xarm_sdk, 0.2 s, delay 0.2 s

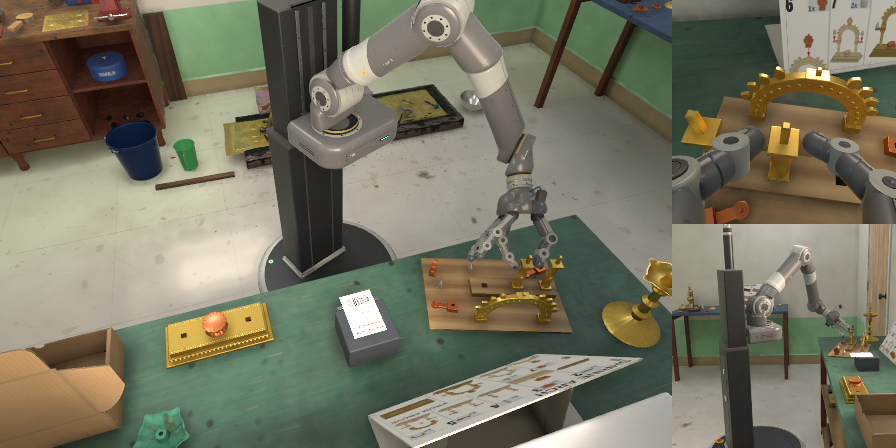R 682 74 122, 64 -51 -57, -61 -79 2, 31, tips 0 -28 176, 30 124 157, 0 26 178, -30 125 157. Base. Camera 911 -705 960, -53 44 -72, 64 77 -1
arm.set_servo_cartesian([681.7, 73.7, 121.6, 177.6, -55.1, -35.5])
arm.set_gripper_position(175)
arm.move_thumb(0.0, -28.3, 176.2)
arm.move_index(30.3, 124.5, 156.7)
arm.move_middle(0.0, 26.3, 178.0)
arm.move_ring(-30.3, 124.6, 156.7)
base.move(0.0, 0.0, 0.0)

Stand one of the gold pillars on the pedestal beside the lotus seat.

arm.set_servo_cartesian([681.7, 73.7, 121.7, 177.6, -55.1, -35.5])
arm.set_gripper_position(35)
arm.move_thumb(0.0, -11.8, 171.5)
arm.move_index(30.3, 117.8, 162.5)
arm.move_middle(0.0, 3.8, 170.5)
arm.move_ring(-30.3, 117.6, 162.8)
